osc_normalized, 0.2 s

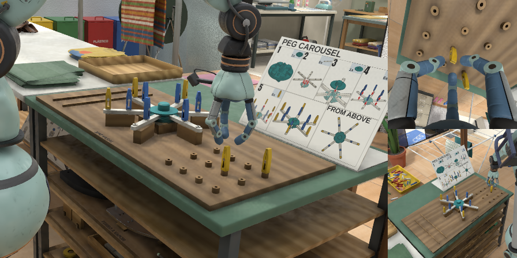R 420 -197 948, 1 0 -100, 100 0 1, 31, tips 0 -23 146, 21 12 147, -20 12 146. Base. Camera -295 -907 1302, 62 71 -32, 77 -63 8

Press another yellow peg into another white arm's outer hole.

[0.000, 0.000, 0.000, 0.006, -0.002, -0.004, 0.56, 0.000, 0.000, 0.000, 0.000, 0.000, 0.000, 0.000, 0.000, 0.000, 0.000, 0.000, 0.000]
